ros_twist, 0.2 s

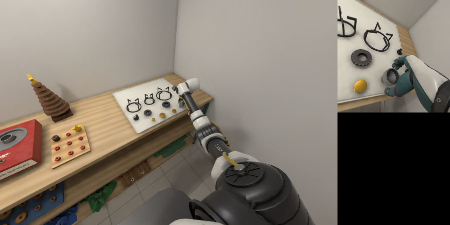R 580 -549 66, 0 0 -100, 88 -47 0, 67, tips 15 6 125, 24 88 125, 6 88 125, -10 41 66, -21 39 60. Base. Head -36 41. Camera 91 -54 611, 57 -43 -70, -58 -81 3

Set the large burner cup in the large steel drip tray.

twist: {linear: {x: 0.000, y: 0.000, z: 0.000}, angular: {x: 0.00, y: 0.00, z: 0.00}}
gripper: {position: 0.059}
thumb: {thumb_x: -0.001, thumb_y: 0.020, thumb_z: 0.000}
index: {index_x: 0.000, index_y: -0.026, index_z: 0.000}
middle: {middle_x: 0.000, middle_y: -0.026, middle_z: 0.000}
ring: {ring_x: 0.000, ring_y: 0.000, ring_z: 0.000}
little: {little_x: 0.000, little_y: 0.000, little_z: 0.000}
cmd_vel: {linear: {x: 0.000, y: 0.000}, angular: {z: 0.00}}
head: {pan: 0.00, tilt: 0.00}
